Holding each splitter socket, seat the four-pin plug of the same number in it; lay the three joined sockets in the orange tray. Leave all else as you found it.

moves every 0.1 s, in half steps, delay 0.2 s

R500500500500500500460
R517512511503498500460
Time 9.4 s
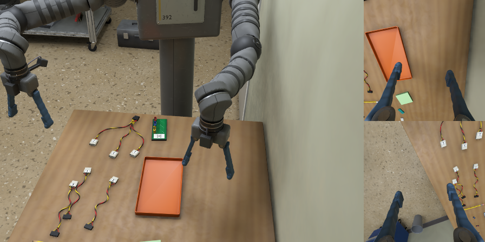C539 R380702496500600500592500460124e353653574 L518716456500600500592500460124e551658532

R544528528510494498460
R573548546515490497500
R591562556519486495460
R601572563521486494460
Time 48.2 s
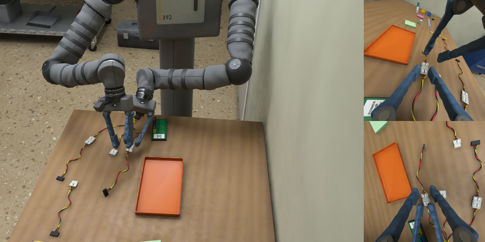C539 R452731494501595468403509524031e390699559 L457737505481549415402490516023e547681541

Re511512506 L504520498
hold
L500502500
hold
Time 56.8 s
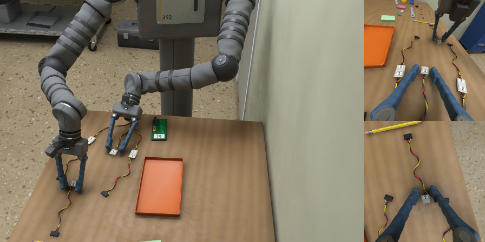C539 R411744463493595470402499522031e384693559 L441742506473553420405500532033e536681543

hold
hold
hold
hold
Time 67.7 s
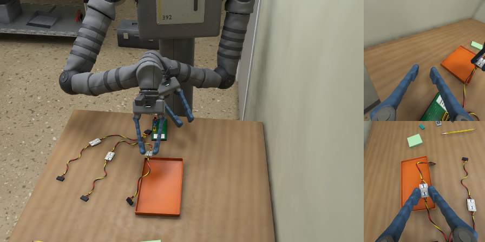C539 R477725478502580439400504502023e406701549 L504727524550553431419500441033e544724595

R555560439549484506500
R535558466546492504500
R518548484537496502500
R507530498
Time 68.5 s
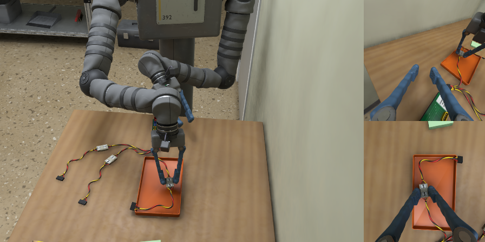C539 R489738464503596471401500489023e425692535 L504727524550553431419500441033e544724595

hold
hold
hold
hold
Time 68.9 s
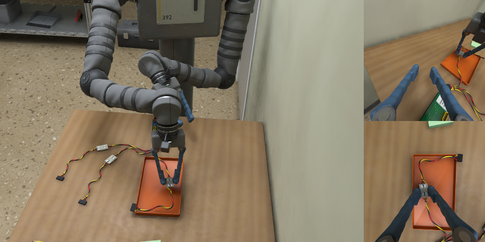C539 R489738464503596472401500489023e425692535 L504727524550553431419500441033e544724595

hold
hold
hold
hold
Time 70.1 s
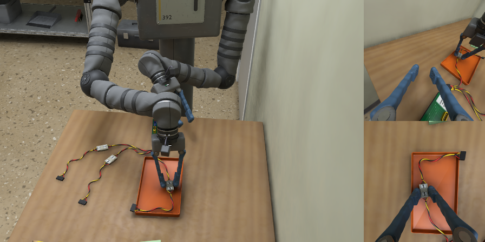C539 R489742464502596472401499489023e425693536 L504727524550553431419500441033e544724595

hold
R500500500
hold
hold
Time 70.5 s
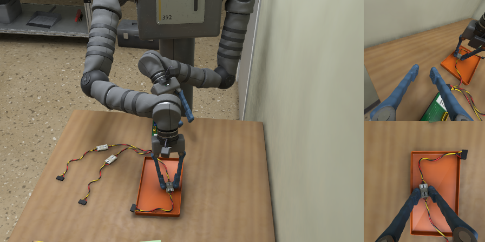C539 R489743464502596472401499489028e425693536 L504727524550553431419500441033e544724595

hold
hold
R496496502
R483472512500502500500
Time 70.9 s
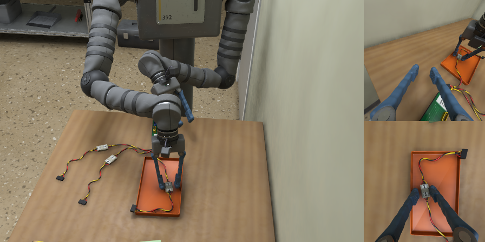C539 R489743464502596472401499489031e425694536 L504727524550553431419500441033e544724595

R463446524500508500500e465500508
R430436546497524503500
R402446565496540505500
R382464577493554505500
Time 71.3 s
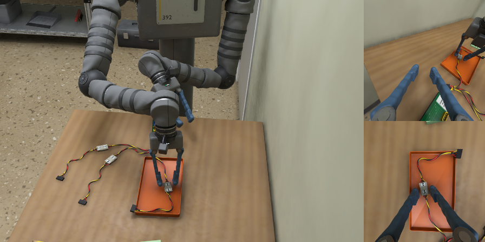C539 R487739465502596471400500491031e423693537 L504727524550553431419500441033e544724595

R372478582491564505500 L500500500
R370492585489568507500
R370502585488566506500
R375514582488560506500e407496561
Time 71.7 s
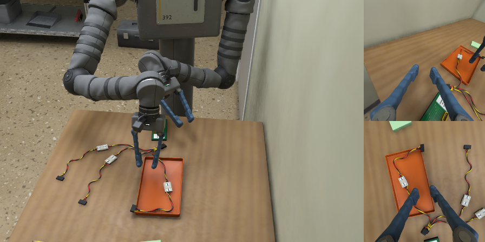C539 R468731477492594468402498519031e407694543 L504727524550553431419500441033e544724595

R385526576489550504500
R414532559493534502500
R443534539
R471524520
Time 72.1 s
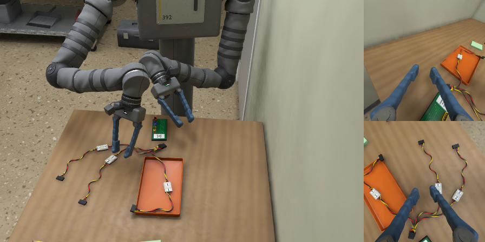C539 R445733493477591465416500555031e387694556 L504727524550553431419499441033e544724595

hold
hold
hold
R500516500
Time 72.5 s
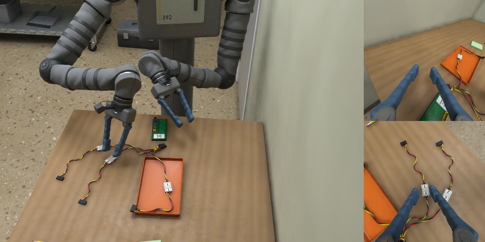C539 R439737496475591466419500559031e384694559 L504727524550553431419500441033e544724595

R500532500
R500538500
R500532500
R500522500
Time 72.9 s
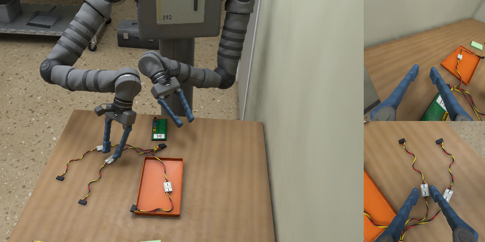C539 R439741496475591466419499559031e385695560 L504727524550553431419500441033e544724595

R500516500
hold
R500504500500502500503
R500504500500502500503
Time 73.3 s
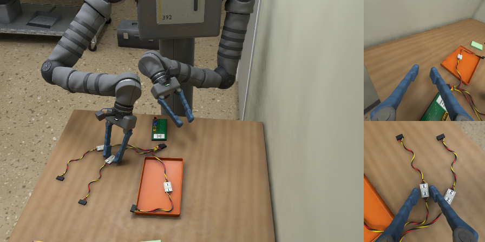C539 R439744496475591466419500559031e385696561 L504727524550553431419500441033e544724595

R500504500500500500490
R500504500500500500490
R500504500500500500479
hold
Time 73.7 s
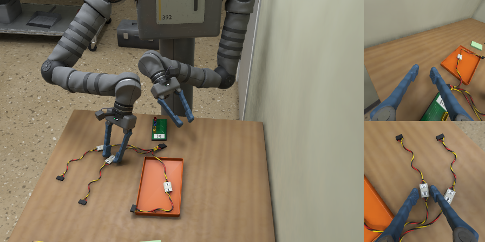C539 R439744496475591466419500559024e385696561 L504727524550553431419500441033e544724595

hold
hold
hold
hold
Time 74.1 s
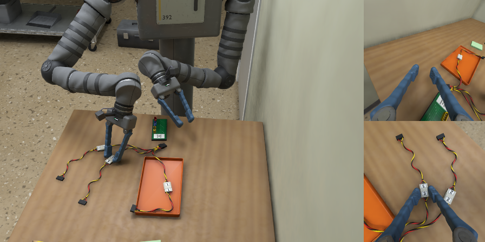C539 R439744496475591466419500559023e385696561 L504727524550553431419500441033e544724595

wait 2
R505474494486500499500
R513444487470498499500
R535416472456490498500
R557410458452478500500
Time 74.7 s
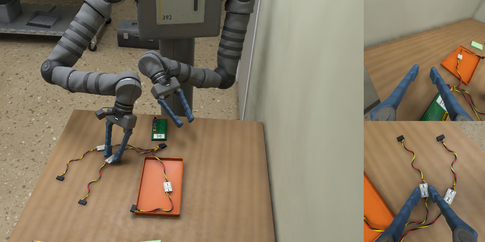C539 R440740495476588459419505559023e384696562 L504727524550553431419500441033e544724595

R581420444456462503500
R595438436464448510500
R606462432479438516500
R610482430492434519500
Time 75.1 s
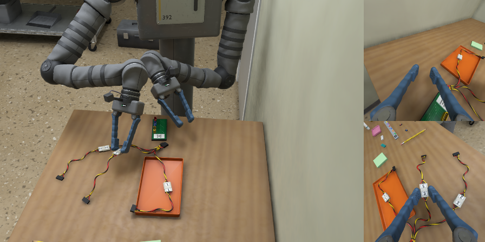C539 R452727487485574435410516540023e386695559 L504727524550553431419500441033e544724595

R611506433508434522500
R605526436522440520500
R588548448536454516500
R570562461547468509500
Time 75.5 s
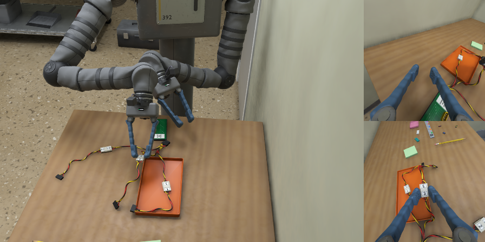C539 R471726475500574433400503503023e393690547 L504727524550553431419500441033e544724595

R543560478545482505500
R523548490536492503500
R508528499522498502500
hold
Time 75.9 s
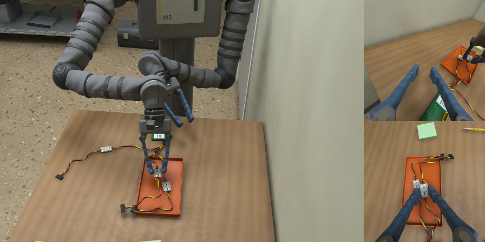C539 R481736470504588454401499489023e404687538 L504727524550553431419500441033e544724595

hold
R500502500
hold
hold
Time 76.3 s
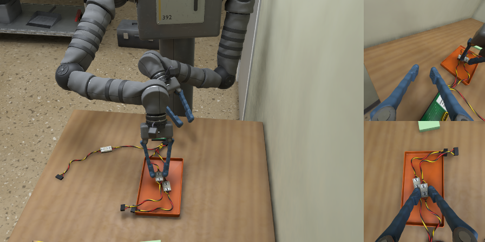C539 R481738470504590457401499489023e405687537 L504727524550553431419500441033e544724595

hold
hold
hold
hold
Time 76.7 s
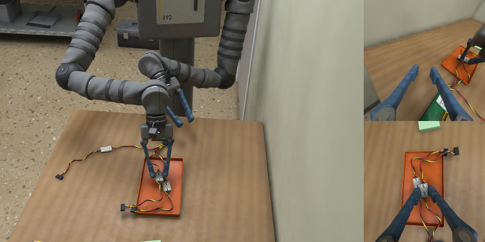C539 R481738470504590457401499489023e405687537 L504727524550553431419500441033e544724595

R499502502
R494510501
R489518501
R489524501
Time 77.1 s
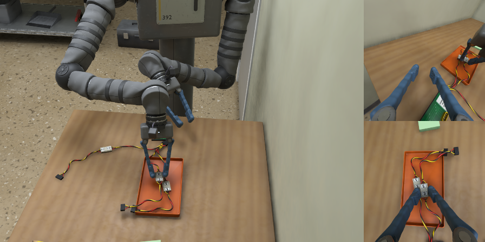C539 R481738470504590457401499489023e405687538 L504727524550553431419500441033e544724595

R494524501
R497518500
R500510500500500500510
R500504500500500500508
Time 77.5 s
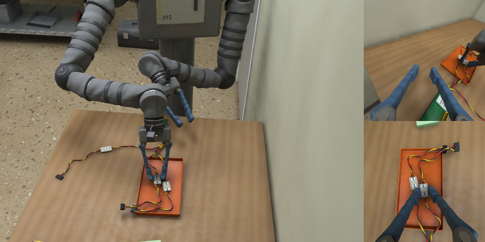C539 R479742470504590458401499489023e404688539 L504727524550553431419500441033e544724595

hold
R500502500
hold
hold
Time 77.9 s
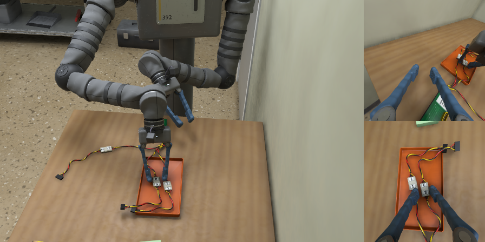C539 R479742470504590458401499489031e404688539 L504727524550553431419500441033e544724595

hold
hold
hold
R502502501
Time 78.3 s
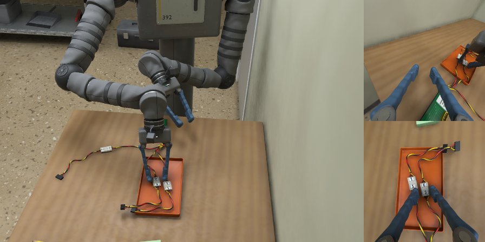C539 R479742470504590458401499489031e404688539 L504727524550553431419500441033e544724595

R504500501
R513500500
R520500498
R525500497
R522500498
R514500498
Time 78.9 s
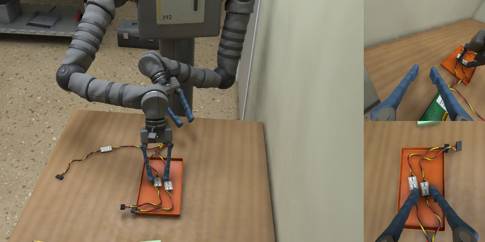C539 R481742470504590458401499489031e405688539 L504727524550553431419500441033e544724595

R508500499
hold
hold
hold
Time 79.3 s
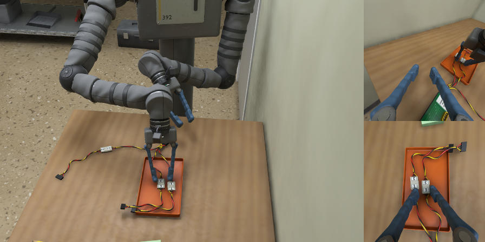C539 R484742470504590458401499489031e408689538 L504727524550553431419500441033e544724595

R482474513501504498503
R460450527504514498500
R428440548509538495500
R406450566515562494500
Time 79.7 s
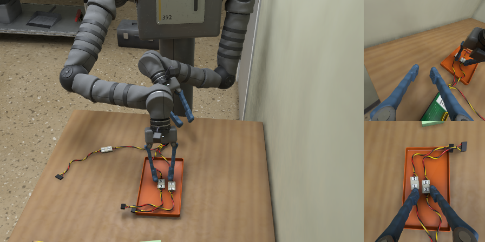C539 R483740471504591458400500491031e405687538 L504727524550553431419500441033e544724595

R394466574518582494500
R391478574517590495500
R395490572515594497500
R395496572511594499500
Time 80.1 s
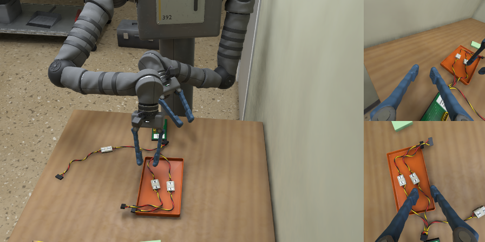C539 R467732482494594465404503527034e395683540 L504727524550553431419500441033e544724595

R394502574507596503500
R393506576505594507500e447456514
R393514576502590510500
R396524575501580508500
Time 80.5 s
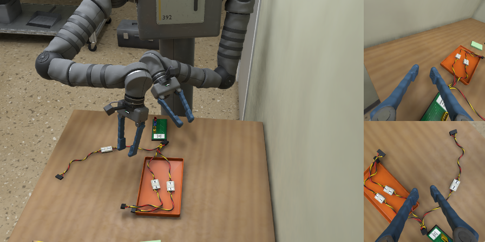C539 R449731494479595478433502574034e385675542 L504727524550553431419500441033e544724595

R417530559501554508500
R442532540501530506500
R471522520
hold
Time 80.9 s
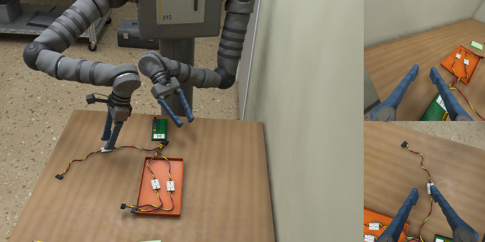C539 R433735506468594489469500595034e377671548 L504727524550553431419500441033e544724595

R497504503
hold
hold
R517516504498500509500
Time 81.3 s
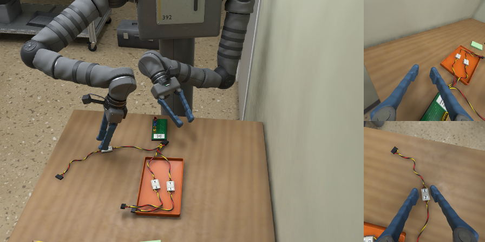C539 R430737508467594490472500596034e376672549 L504727524550553431419500441033e544724595

R531528507495500516500
R529534505495500516500
R514530501
R503522500
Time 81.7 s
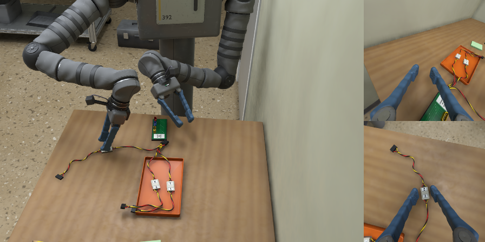C539 R433740508463592490472499596034e380673546 L504727524550553431419500441033e544724595

R502516501
hold
hold
hold
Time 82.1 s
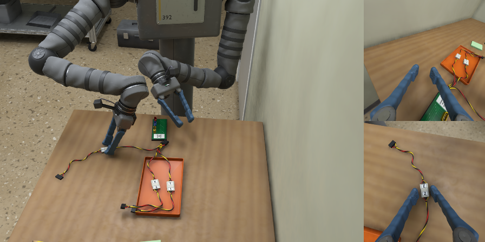C539 R434744508459590488472500596034e383676545 L504727524550553431419500441033e544724595

R500504500501500498490
R500504500501500498490
R502504501500500500490
hold
R500504500500500500488
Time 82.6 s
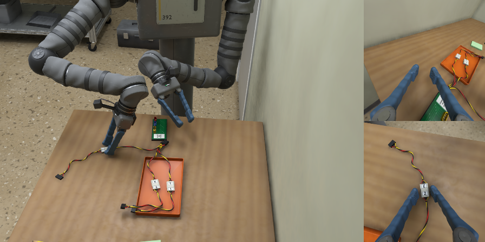C539 R434744508459591488472500596024e383676545 L504727524550553431419500441033e544724595

hold
hold
hold
hold
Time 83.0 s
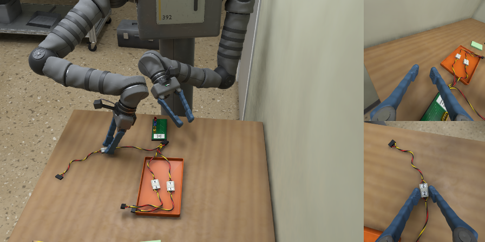C539 R434744508459591488472500596024e383676545 L504727524550553431419500441033e544724595

hold
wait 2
R505474497486500499500
R516446487471496497500e490486500
R536420468460482496500e494488498
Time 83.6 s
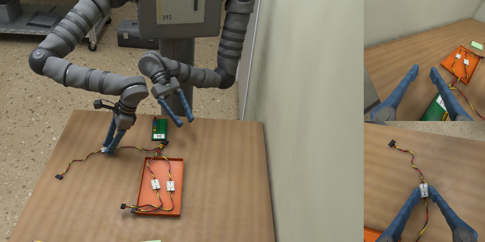C539 R435744508459591488472500596023e383676545 L504727524550553431419500441033e544724595

R558416454457466496500
R573428441463448501500
R580444439471434505500
R579462440480426512500
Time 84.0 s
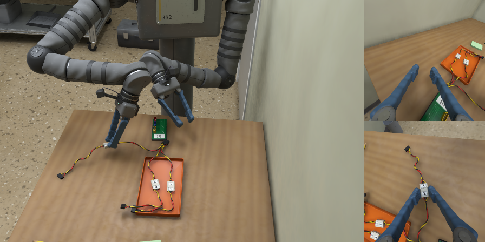C539 R441731503465586463460522589023e383675544 L504727524550553431419500441033e544724595

R578474442486424517500
R578484445490424522500
R577492446491424524500
R575500448496426525500
